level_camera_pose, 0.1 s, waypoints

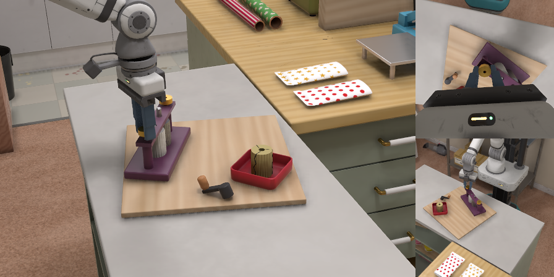R -144 594 1175, 1 100 0, -51 1 86, 27. Camera 708, -2 47 88, 100 4 0
R464648544501600500449501586027

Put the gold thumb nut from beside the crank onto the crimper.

R464649544501600501502499600023
